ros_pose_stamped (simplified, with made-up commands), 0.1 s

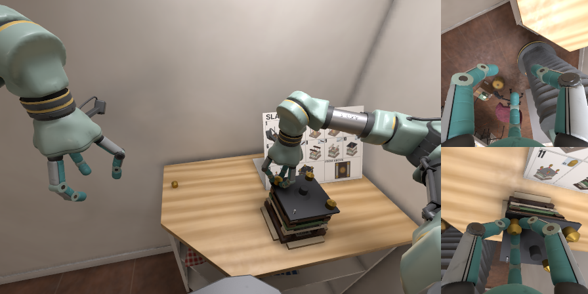R 432 -356 151, 0 0 -100, -51 -86 0, 18, tips 0 -17 146, 15 9 146, -14 10 146. L 451 108 316, 0 0 -100, 0 -100 0, 63, tips 0 40 147, 35 -20 147, -35 -20 147. Base. Camera 106 -33 605, 74 -29 -61, -36 -93 0
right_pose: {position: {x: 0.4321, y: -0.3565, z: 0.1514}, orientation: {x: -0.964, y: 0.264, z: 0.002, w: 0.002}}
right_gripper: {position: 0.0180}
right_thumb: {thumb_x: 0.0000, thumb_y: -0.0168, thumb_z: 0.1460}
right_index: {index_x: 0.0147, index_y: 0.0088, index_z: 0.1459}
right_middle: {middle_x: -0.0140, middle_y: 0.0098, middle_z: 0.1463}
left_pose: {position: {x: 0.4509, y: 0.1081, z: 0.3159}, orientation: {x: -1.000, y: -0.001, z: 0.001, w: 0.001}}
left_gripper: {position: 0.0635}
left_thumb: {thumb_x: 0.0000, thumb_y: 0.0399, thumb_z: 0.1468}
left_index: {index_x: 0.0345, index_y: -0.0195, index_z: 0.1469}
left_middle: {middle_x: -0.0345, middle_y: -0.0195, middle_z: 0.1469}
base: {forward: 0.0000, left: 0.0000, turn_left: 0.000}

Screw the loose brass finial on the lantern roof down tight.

right_pose: {position: {x: 0.4328, y: -0.3564, z: 0.1519}, orientation: {x: -0.852, y: 0.524, z: -0.002, w: -0.003}}
right_gripper: {position: 0.0034}
right_thumb: {thumb_x: 0.0000, thumb_y: -0.0023, thumb_z: 0.1392}
right_index: {index_x: -0.0031, index_y: -0.0014, index_z: 0.1351}
right_middle: {middle_x: 0.0040, middle_y: -0.0034, middle_z: 0.1343}
left_pose: {position: {x: 0.4510, y: 0.1081, z: 0.3159}, orientation: {x: -1.000, y: -0.001, z: 0.001, w: 0.000}}
left_gripper: {position: 0.0637}
left_thumb: {thumb_x: 0.0000, thumb_y: 0.0407, thumb_z: 0.1469}
left_index: {index_x: 0.0349, index_y: -0.0196, index_z: 0.1470}
left_middle: {middle_x: -0.0349, middle_y: -0.0196, middle_z: 0.1470}
